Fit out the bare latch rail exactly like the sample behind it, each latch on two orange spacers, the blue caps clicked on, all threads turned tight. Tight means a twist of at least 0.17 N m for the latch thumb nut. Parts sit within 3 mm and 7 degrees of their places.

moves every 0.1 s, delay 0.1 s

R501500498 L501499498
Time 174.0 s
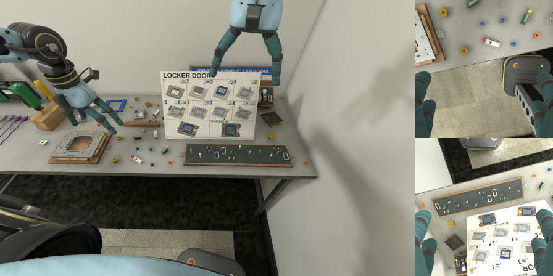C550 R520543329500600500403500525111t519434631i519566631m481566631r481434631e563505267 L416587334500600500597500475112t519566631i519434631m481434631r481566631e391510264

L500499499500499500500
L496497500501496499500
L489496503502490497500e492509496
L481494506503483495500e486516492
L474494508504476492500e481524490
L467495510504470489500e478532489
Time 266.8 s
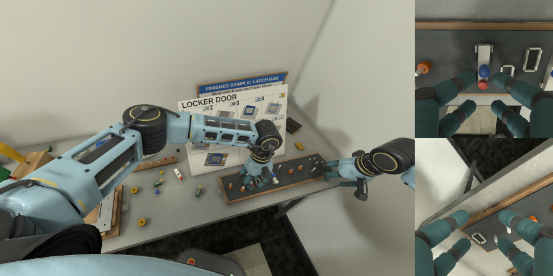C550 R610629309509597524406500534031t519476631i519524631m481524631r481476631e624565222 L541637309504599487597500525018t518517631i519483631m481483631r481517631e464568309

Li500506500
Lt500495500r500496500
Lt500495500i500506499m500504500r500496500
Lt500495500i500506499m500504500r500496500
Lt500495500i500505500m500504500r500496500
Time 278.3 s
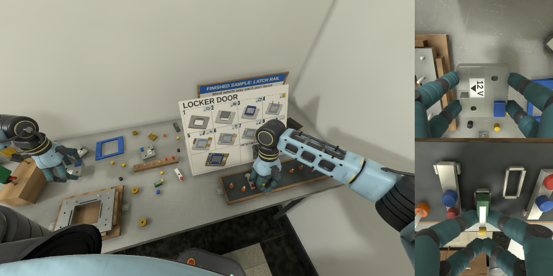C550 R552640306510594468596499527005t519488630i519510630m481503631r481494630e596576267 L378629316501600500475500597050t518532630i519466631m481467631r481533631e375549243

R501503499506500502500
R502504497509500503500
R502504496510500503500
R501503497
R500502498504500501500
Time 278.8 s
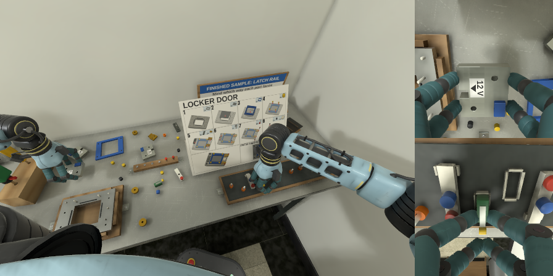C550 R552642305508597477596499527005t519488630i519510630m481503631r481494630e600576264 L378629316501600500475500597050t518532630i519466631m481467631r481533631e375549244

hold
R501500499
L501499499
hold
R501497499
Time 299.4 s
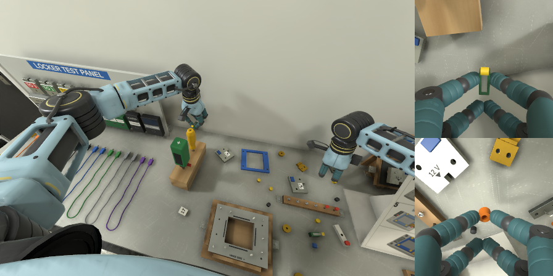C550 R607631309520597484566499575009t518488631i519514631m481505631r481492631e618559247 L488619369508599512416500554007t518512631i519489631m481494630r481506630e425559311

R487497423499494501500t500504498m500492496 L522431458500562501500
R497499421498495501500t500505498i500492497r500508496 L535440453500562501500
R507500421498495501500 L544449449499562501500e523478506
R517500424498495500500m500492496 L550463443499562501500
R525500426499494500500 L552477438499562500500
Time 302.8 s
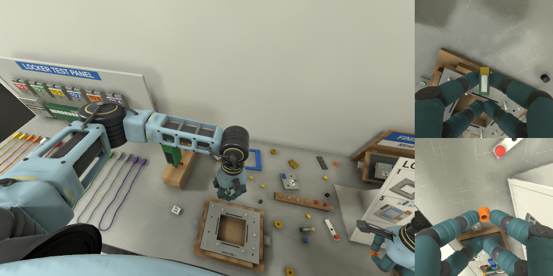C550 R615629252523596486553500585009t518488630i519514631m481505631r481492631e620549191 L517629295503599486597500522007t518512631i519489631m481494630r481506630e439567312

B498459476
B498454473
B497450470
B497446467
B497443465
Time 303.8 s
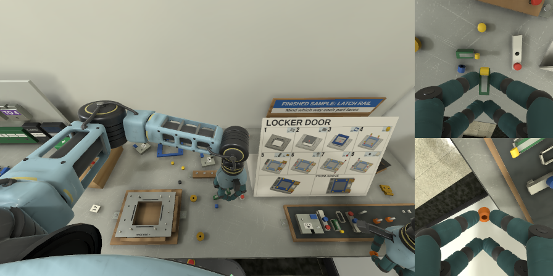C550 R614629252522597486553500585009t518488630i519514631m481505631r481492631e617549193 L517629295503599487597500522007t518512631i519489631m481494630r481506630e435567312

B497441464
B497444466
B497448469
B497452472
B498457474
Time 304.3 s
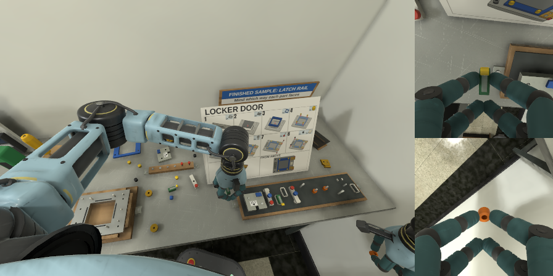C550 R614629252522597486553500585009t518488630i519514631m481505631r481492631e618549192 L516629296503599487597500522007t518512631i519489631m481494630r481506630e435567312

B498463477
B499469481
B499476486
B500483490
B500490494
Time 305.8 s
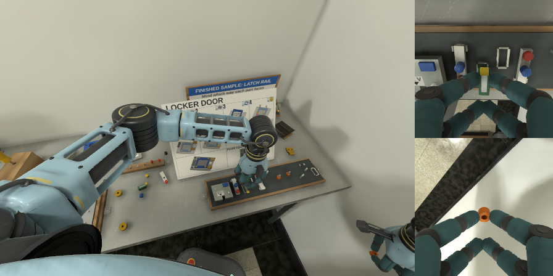C550 R614629252522597486553500585009t518488630i519514631m481505631r481492631e620549190 L537633308502599485598502521006t518511630i519490631m481495630r481505630e458568310

L509520506
hold
L500503500
hold
hold
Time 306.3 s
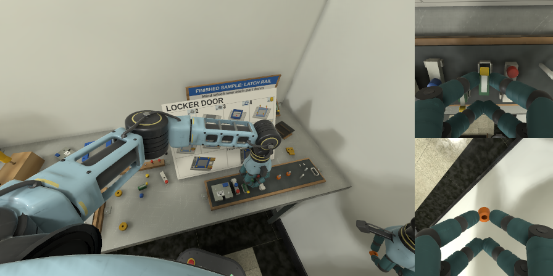C550 R614629252522597486553500585009t518488630i519514631m481505631r481492631e621549190 L541639310503599486598500521005t518511630i519490631m481495630r481505630e464571308

hold
hold
L498500501494499498500
L498502503488498497500
L498503503488499497500
L498504501
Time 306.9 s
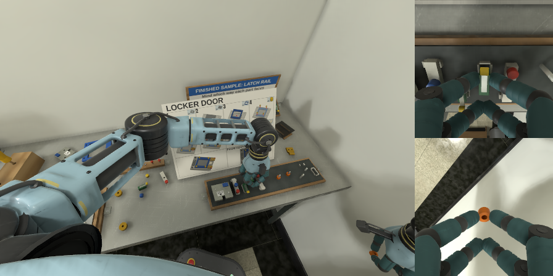C550 R614629252522597486553500585009t518488630i519514631m481505631r481492631e621549190 L541640311505598479598500522005t518511630i519490631m481495630r481505630e464572308

L499502500
L500501500
L499501501
hold
L498501501503500501500
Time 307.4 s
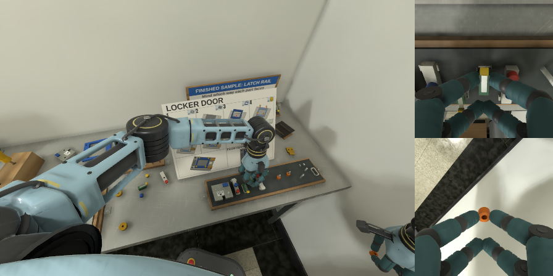C550 R614629252522597486553500585009t518488630i519514631m481505631r481492631e620549190 L541641311506597475598500522005t518511630i519490631m481495630r481505630e464573307

L498502500506500502500
L499503498509500502500
L499504497510500502500
L499504498
L499502499504500501500
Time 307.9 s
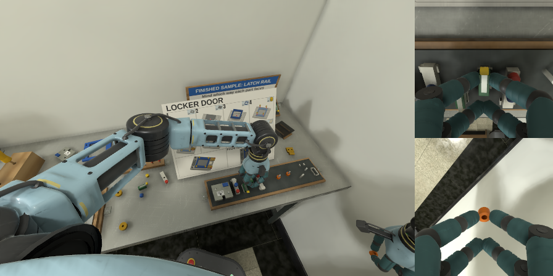C550 R614629252522597486553500585009t518488630i519514631m481505631r481492631e620549191 L541642311504599484598500522005t518511630i519490631m481495630r481505630e464573307

hold
L498500500501500500500
hold
hold
hold
R494499513 L499499500t500491496i500516492m500513493r500487493
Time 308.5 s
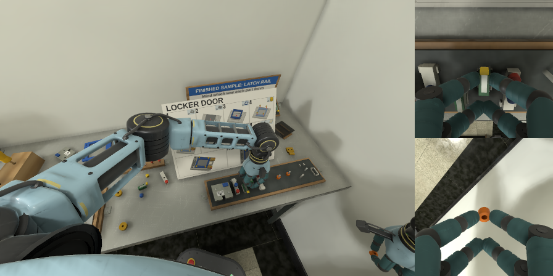C550 R614629252522597486553500585009t518488630i519514631m481505631r481492631e620549191 L541642311503599486598500522005t518511630i519490631m481495630r481505630e464572307

R489499528 L499498500t500499500i500499500m500501500r500501500
R483499547 Lt500502500i500498500m500498500r500502500
R479499560500501500500 L499497500t500504500i500496500m500496500r500504500
R476499568 L498496500t500505500i500497500m500495500r500504500
R475499572 L498493499
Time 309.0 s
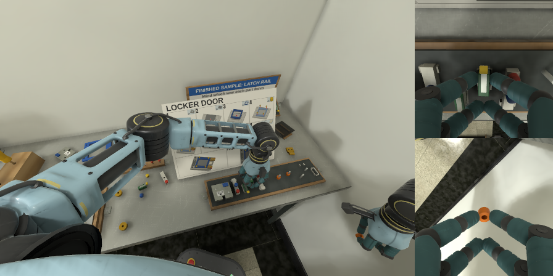C550 R610629265522596486553500585009t518488630i519514631m481505631r481492631e624553205 L541642311503599486598500522011t518514631i519486632m481492630r481508630e465572307

R474499572 L498486499500499500500t500501500i500498499m500494500r500506500
R473499572t500503500i501493498r500506498e486512573 L498475499499497500500m500494500r500506500
R474500572i501493497m500493497r500507497e479509572 L497455501497490499500i500499500m500495501r500505501
R475502570501501500500t500504499i501492497m500492497r500508497 L494436504495483498500
R479508557t500506498i501492497m500491496r500509497 L489424508494477498500
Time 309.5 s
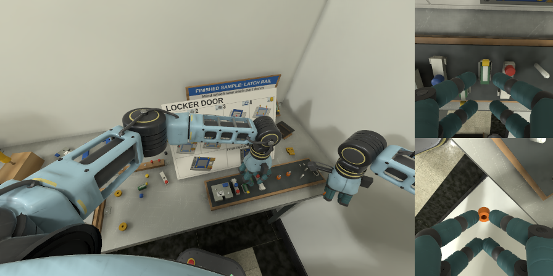C550 R600629295522596485554501584009t518487631i519513631m481505631r481492631e621559237 L541634311504599486597500526017t518517631i519484631m481485630r481515630e463569309

R484513540i501492497 L484419513494475498500r500501500
R491512522i501492497 L478420518494474497500
Ri501492497 L473422522493474497500
L466427527493474496500
Rt500504498i501495498m500494497r500506497 L461432533494474496500
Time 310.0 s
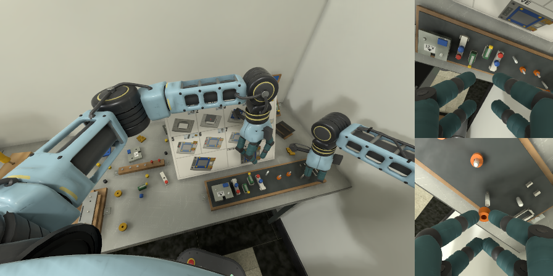C550 R594633312521596485554501584008t518488631i519513631m481504631r481493631e614562252 L535601317515597481582499558017t518517631i519483631m481484631r481517631e452557313

R499500499t500503499m500495498r500505498 L454439538495474495500
Ri501495498 L449446543495474495500
Ri501495498 L444456546495474494500
L440465548496474494500
L437477550497474494500
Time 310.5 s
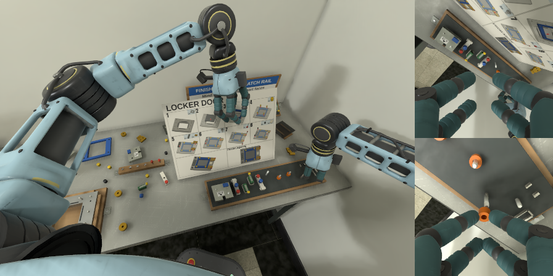C550 R594633312522597486554500584009t518488631i519513631m481505631r481492631e614563252 L517577334529594482554499584017t518517631i519483631m481484631r481517631e434549313

L436487552497474494500
L436500552498474494500
L437511552498474493500
L440524551499474494500
L444534551500473493500
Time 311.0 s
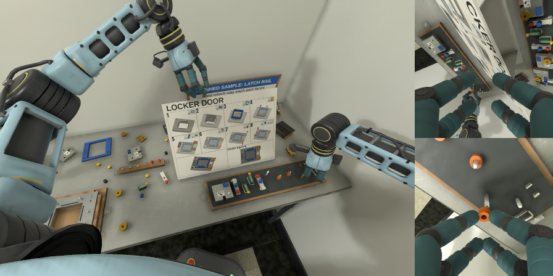C550 R594633312522597486554500584009t518488631i519513631m481505631r481492631e614563252 L491572356543590491519500598017t518517631i519483631m481484631r481517631e417549309

L450544549501473494500
L456552547501473494500
L464560543502474494500
L471567539503474494500
L479572534503473494500
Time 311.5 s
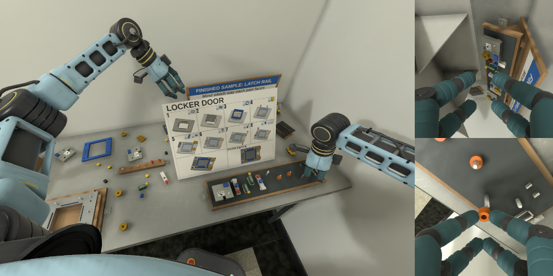C550 R594633312522597486554500584009t518488631i519513631m481505631r481492631e614563252 L471590377552585509481501598017t518517631i519483631m481484631r481517631e409557304

L485576529504473494500
L490580523504473494500
L494580516504474494500
L497570510504478495500
L500555504504482497500
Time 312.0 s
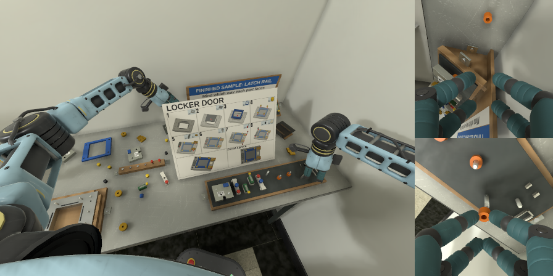C550 R594633312522597486554500584009t518488631i519513631m481505631r481492631e614563252 L464622390551579532446501584017t518517631i519483631m481484631r481517631e408569301

L501534501503489498500
L502517499
Ri501496499
hold
hold
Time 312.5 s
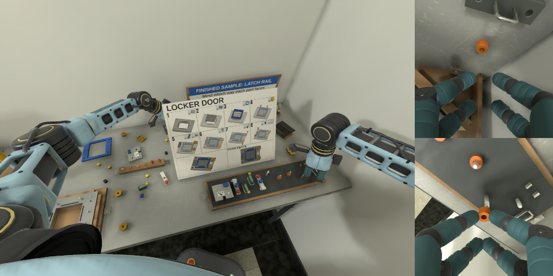C550 R594633312522597486554500584009t518488631i519513631m481505631r481492631e614563252 L463636392548576543433500574017t518517631i519483631m481484631r481517631e409575299

hold
L501499498
hold
R501500499
R502500499
hold
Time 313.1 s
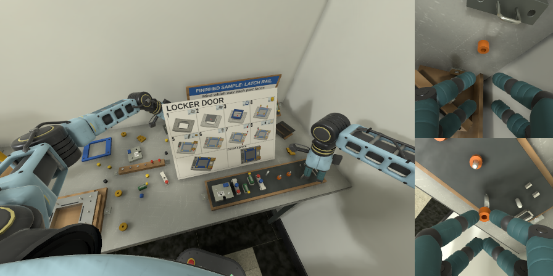C550 R595633312522597486554500584009t518488631i519513631m481505631r481492631e614563252 L464636392548576543433500574017t518517631i519483631m481484631r481517631e409575299

hold
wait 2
R498499500
R497499502
R497501503
R498504502
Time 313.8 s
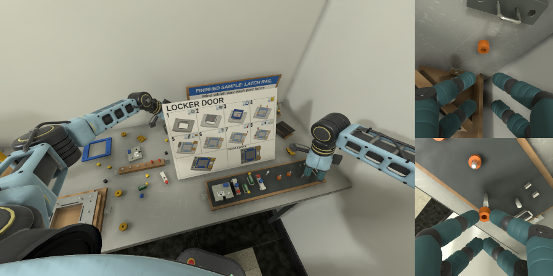C550 R594633312522597486554500584009t518488631i519513631m481505631r481492631e614563252 L464636392548576543433500574017t518517631i519483631m481484631r481517631e409575299

R499506500
R499507499
R500507499
R500507499
R500507499
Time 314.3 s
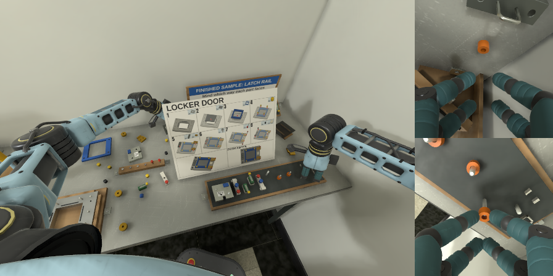C550 R594636313522597485554500584009t518488631i519513631m481505631r481492631e613564253 L464636392548576543433500574017t518517631i519483631m481484631r481517631e409575299

R500506499
R500506499
R500506499
R500507499
R500507499i501495498
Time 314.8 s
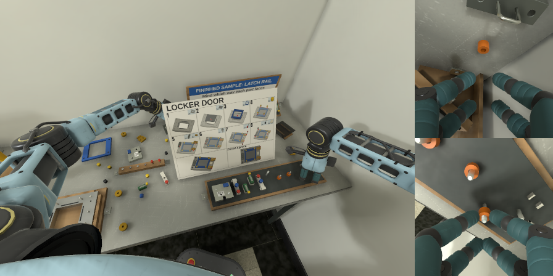C550 R594638313522597486554500584009t518488631i519514631m481505631r481492631e613565254 L464636392548576543433500574017t518517631i519483631m481484631r481517631e409575299

R500507499
R500507499
R500506499
Ri501495499
Ri501495499
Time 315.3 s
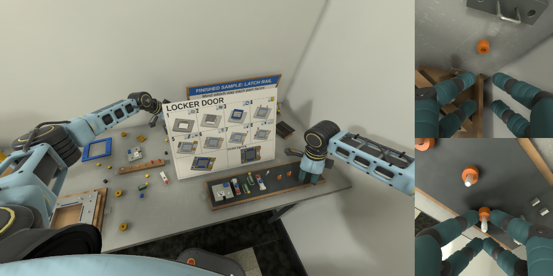C550 R594642313522597485554500584009t518488631i519513631m481505631r481492631e612566254 L464636392548576543433500574017t518517631i519483631m481484631r481517631e409575299

Ri501495499
Ri501495498
Rt500504498i501495498m500493497r500506497
Rt500505498i501493498m500492497r500508497 L500500499t500504500i500496500m500495500r500504500
Rt500506498i501492497m500491496r500509496 L499505497500499500500
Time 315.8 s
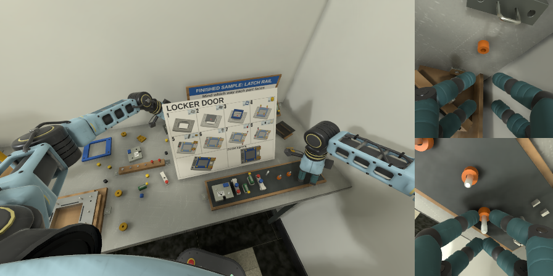C550 R594642313522597486554500584009t518488631i519513631m481505631r481493631e612566254 L464636392548576543433500574017t518517631i519483631m481483631r481517631e409575299

Ri501492497 L497512495
Ri501492497 L497518494500499501500
Ri501492497 L498521496500499501500
Ri501492497 L499518497
Ri501492497 L499512499
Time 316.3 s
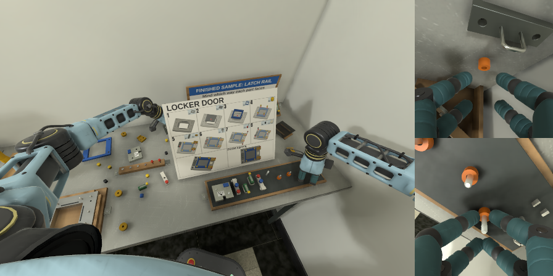C550 R594642313522597486554500584008t518488631i519513631m481505631r481493631e612567254 L463643391547577544432500573025t518521631i519479631m481479631r481521631e409577299

Ri501492497 L500507498
Ri501492497
Ri501492497
Rt500504498i501494498m500493497r500506497 L500500499i500499500
Rt500503499i501495499m500494498r500505498
Ri501495499
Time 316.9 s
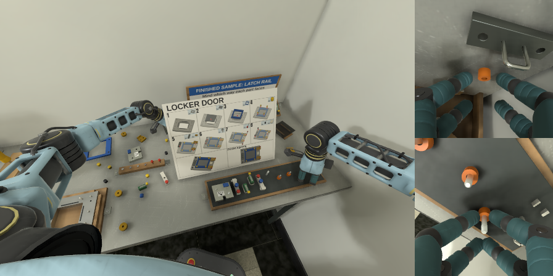C550 R594642313522597486554500584008t518488631i519513631m481505631r481493631e612567254 L463645391547577544432500573024t518521631i519480631m481479631r481521631e410579299

Rt500502499i501497499m500497498r500503498 Lt500496500i500504500m500505500r500495500
Rt500501500i500499500m500500499r500501500
Rt500498500i500502500m500502500r500498500 Lt500496500i500505500m500505500r500495500
Rt500496500i500504500m500504500r500496500 Lt500496500i500505500m500505500r500495500
Rt500491500i500510500m500513500r500489500 Lt500496500i500505500m500505500r500495500
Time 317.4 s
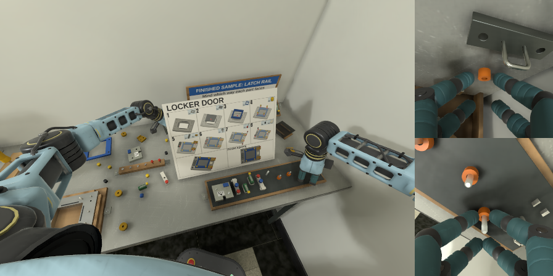C550 R594642314522597486554500584010t518487631i519514631m481506631r481491631e612567254 L463645391547577544432500573018t518517631i519482631m481483631r481517631e410579299

Rt500488500i500514500m500516500r500488500 Lt500496500i500505500m500505500r500495500
Rt500488500i500514500 Lt500496500i500505500m500505500r500495500
Rt500491500i500511500 Lt500496500i500505500m500505500r500495500
Ri500507500 Lt501501500i500501500m500505500r500495500
Rt500503500i500498501 Lm500505500r500495500
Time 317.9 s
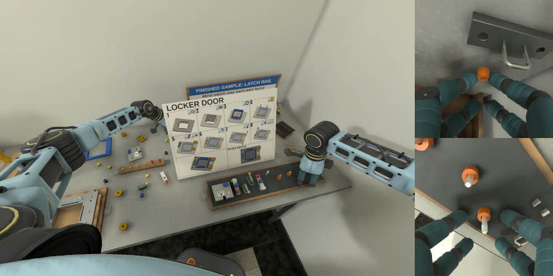C550 R594642314522597486554500584038t518473631i519528631m481522632r481479631e612567254 L463645391547577544432500573010t518512631i519486632m481490631r481509631e410579299

Ri500496500m500500499 Lt500498499i500504498m500502499r500499499
Rt500505500 Lt500493498i500509497m500506497r500495497
Rt500504500i500495500 Li500511496m500507496r500493496
Ri500495500
R500497499t500501500i500499500r500501499 L500497499
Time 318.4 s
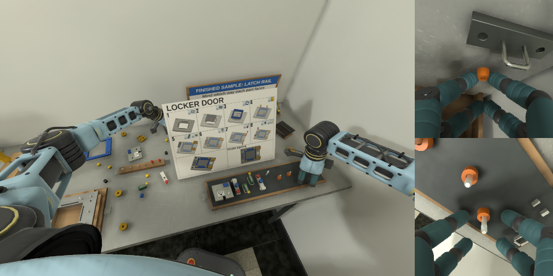C550 R594642314522597486554500584032t518477631i519526631m481522631r481478631e612567254 L463645391547577544432500573008t519511631i519487631m481494630r481506630e410578299

R500491499t500504499i500495499m500494499r500506498 L500491499
R502480497501503500500t501500500i500497500m500500501r500499500 L501474499501501500500i500509497m500504498r500495498
R507467492502509502500t500499500i500498500 L504450497500503500500t500497499i500506498m500502499r500497499
R519463481504520505500m500502501e520483473 L509429495500505500500
R537471465507533507500e529482450 L516419493500506500500
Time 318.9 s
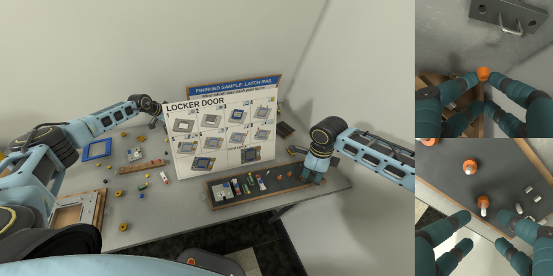C550 R595635312520597486559500581027t519478631i519522631m481521631r481479631e614564252 L463635391547577543433500574009t519512631i519487631m481493630r481506630e408575298

R552482451510543509500 L524417490500507500500t500496499i500507498m500503499
R561492442512548509500 L532419488500507500500t500495498i500508497m500504498r500496498e500473508
R559497443512547507500 L540423486500507500500m500505498r500495498e507474512
R550498451510539504500 L547428484500507499500t500494498i500509497m500506498r500494498
R535499465507528502500 L553435482500507499500i500510496m500506497r500494497
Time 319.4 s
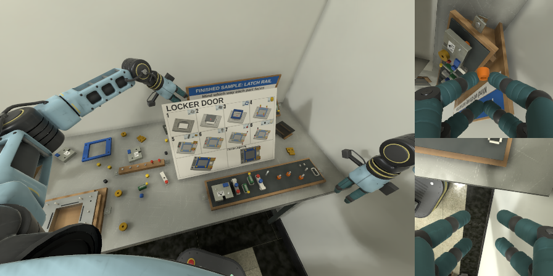C550 R616629293502600495595500532028t518478631i519522631m481521631r481478631e625557224 L475602387551577539440499580008t519512631i519487631m481493630r481506630e404564301

R519499481504516501500 L558442481500507499500
L565450479500507500500t500495498i500508497m500505498r500496498
L570458477500507500500t500496499i500506498m500503499r500498499
L573466473500507500500
L574475467500507500500
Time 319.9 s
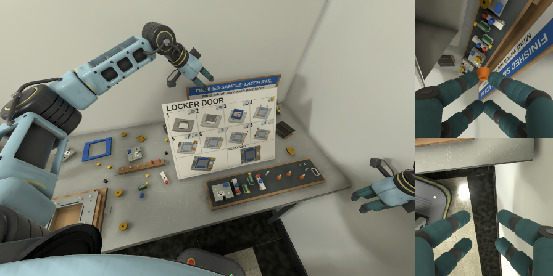C550 R623629286500600500599500513028t518478631i519522631m481521631r481478631e626554211 L502580379555577533448499586009t519512631i519487631m481493630r481506630e415556308

L573485460500507499500
L569496452500507499500
L564506446500507499500
L559515441500507500500
L553524439500507499500e526506503
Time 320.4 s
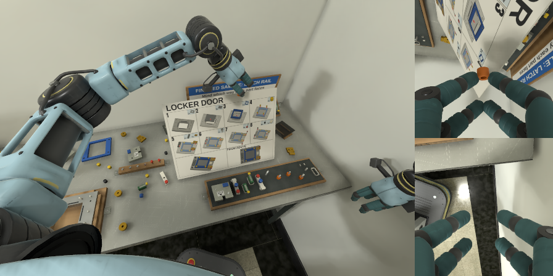C550 R623629286500600500599500513028t518478631i519522631m481521631r481478631e625554212 L532576360558577528457500590009t519512631i519487631m481493630r481507630e431553313

L548533439500507499500
L544541441500507499500
L540549444500507500500
L535557449499507500500t500495497i500507497m500504498r500496498
L530564455499507500500i500508497m500505498r500495498
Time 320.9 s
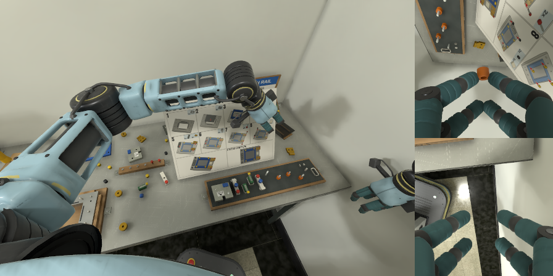C550 R623629286500600500599500513028t518478631i519522631m481521631r481478631e625555212 L552593336560577522466499594009t519512631i519487631m481493630r481507630e442559314

L524570462500507499500t500494498i500509497m500506498r500494498
L519575470500507499500t500494498m500506497
L513573477500506499500e514534488
L507563485500505500500r500494497e511528489
L502546492500504500500e507518492
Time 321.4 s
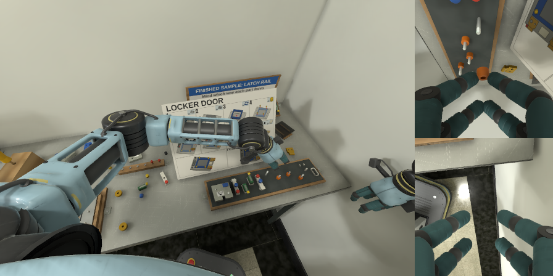C550 R623629286500600500599500513028t518478631i519522631m481521631r481478631e625554212 L561623322562577516475500597008t519511631i519487631m481494630r481506630e450573310

L500526497
hold
Lt500496499i500507498m500503499r500497499
L498500499t500497499i500506498r500498499
hold
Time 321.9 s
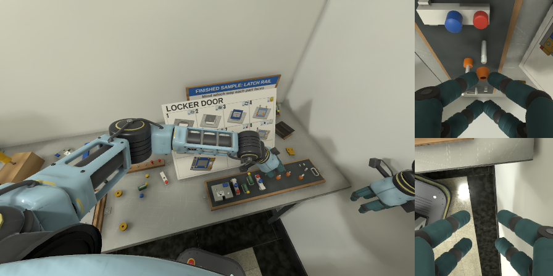C550 R623629286500600500599500513028t518478631i519522631m481521631r481478631e625555212 L562632321562577514478500598009t519512631i519487632m481493630r481506630e452577308

hold
hold
R498499499
hold
R498499499
R498499499
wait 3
L497500499
L494500499
L493500499
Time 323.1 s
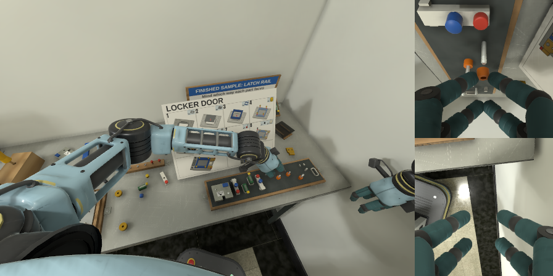C550 R622629286500600500599500513028t518478631i519522631m481521631r481478631e625555212 L562632321562577514478500598009t519512631i519487632m481493630r481507630e452578308

L494502499
L496504499
L498506499
L499507500
L499507499
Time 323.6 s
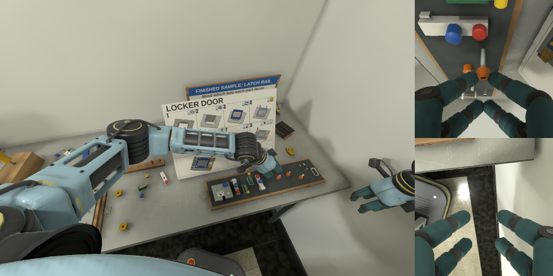C550 R622629286500600500599500513028t518478631i519522631m481521631r481478631e625555212 L560634321562577514478500598009t519512631i519487632m481493630r481507630e450578308

L499507499
L499507499
L499507499
L499507499
L499507499
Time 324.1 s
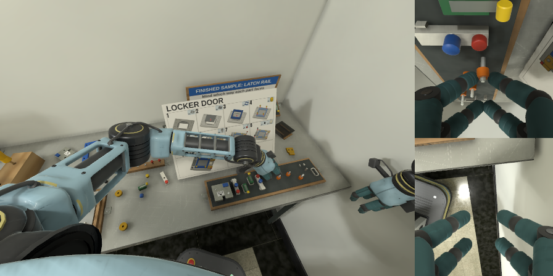C550 R622629286500600500599500513028t518478631i519522631m481521631r481478631e625555212 L560637321562577514478500598009t519512631i519487632m481493630r481507630e451580307

L499507500
L499507500
L499506499
L499506499
L499505499
